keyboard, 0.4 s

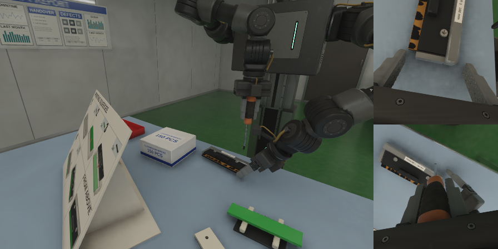R 216 211 629, 0 100 0, 100 0 -2, 29. L 212 375 549, -42 79 45, 73 1 68, 86. Base. Camera 392, 0 36 93, 100 0 0

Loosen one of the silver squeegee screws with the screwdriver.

R> x29 L> x44
